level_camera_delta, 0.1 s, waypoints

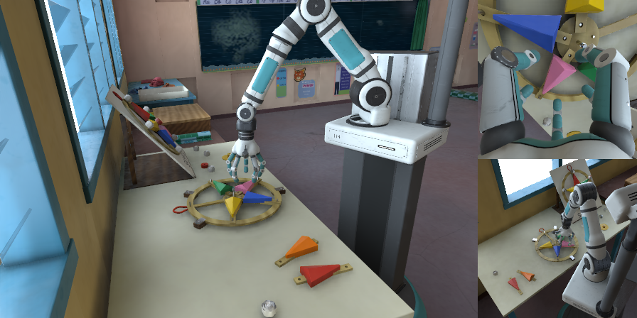R 3 518 1126, -5 100 -4, -55 0 83, 94, tips 0 -55 146, 53 -17 147, 33 45 147, -32 44 147, -52 -17 147. Base. Camera 610, -2 37 93, 100 5 0

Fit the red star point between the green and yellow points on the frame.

R507483481500497499499t500500500i499500500m500500500r500500500l500501500 B500500500
